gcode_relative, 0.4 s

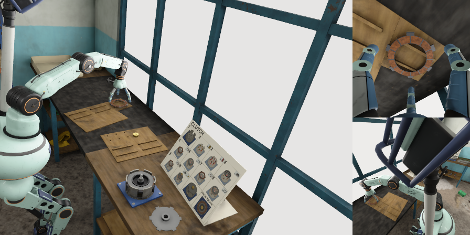R 600 279 56, 0 -1 -100, 98 21 -1, 142, tips 0 -82 146, 72 41 146, -71 41 147. Base. Camera -185 -1339 922, 56 68 -48, 81 -57 15

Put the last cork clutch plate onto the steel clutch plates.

G91 G1 X-1.0 Y0.2 Z-20.0 A0.0 B0.0 C0.0 S141.9
